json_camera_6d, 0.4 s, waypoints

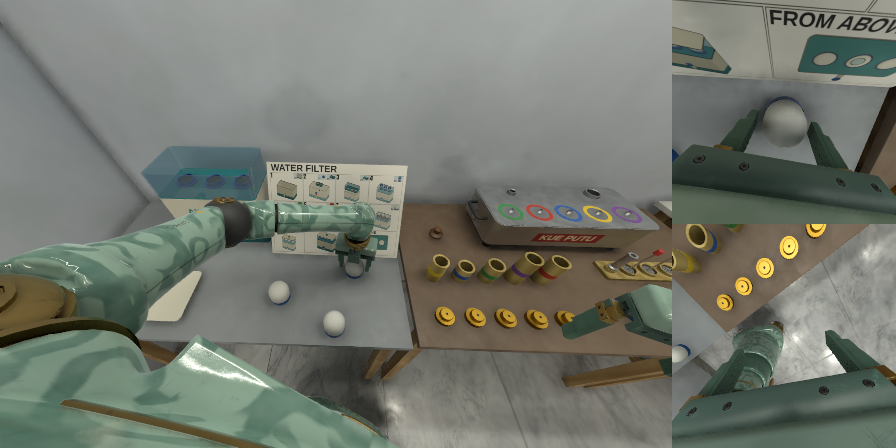R 421 183 331, 0 67 74, 91 30 -27, 110. L 57 127 698, 1 67 74, 98 16 -15, 69. Base. Head 24 48. Camera 639, 0 -67 -74
{"right": {"position": [0.421, 0.183, 0.331], "rotation": [0.406, -0.678, 0.613, 0.914, 0.301, -0.272], "gripper": 0.110}, "left": {"position": [0.057, 0.127, 0.698], "rotation": [0.218, -0.727, 0.651, 0.976, 0.156, -0.153], "gripper": 0.069}, "base": [0.000, 0.000, 0.000], "head": [0.417, 0.837]}

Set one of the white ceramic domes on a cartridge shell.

{"right": {"position": [0.421, 0.183, 0.331], "rotation": [0.405, -0.678, 0.613, 0.914, 0.300, -0.272], "gripper": 0.110}, "left": {"position": [0.058, 0.129, 0.701], "rotation": [0.218, -0.728, 0.650, 0.976, 0.156, -0.153], "gripper": 0.069}, "base": [0.000, 0.000, 0.000], "head": [0.417, 0.837]}
